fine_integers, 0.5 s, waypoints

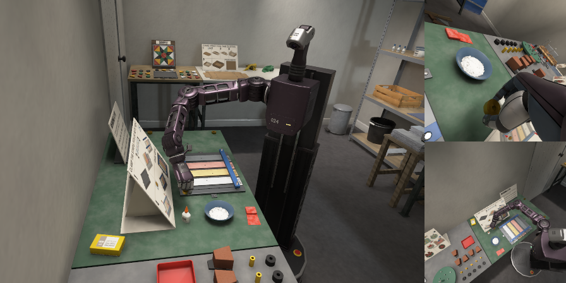R 523 -195 79, 0 0 -100, 34 94 0, 13, tips 12 22 104, 12 57 105, 6 38 52, -9 36 47, -18 35 43. Base. Camera 1231 349 765, -75 -47 -46, -56 83 7
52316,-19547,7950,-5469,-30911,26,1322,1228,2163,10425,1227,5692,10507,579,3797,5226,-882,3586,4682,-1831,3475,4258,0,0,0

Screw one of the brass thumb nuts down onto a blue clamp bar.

47124,-21466,8393,-4248,-31118,8,0,1298,3863,9926,1552,3970,9985,582,3799,5217,-901,3607,4651,-1798,3473,4258,2,12,3
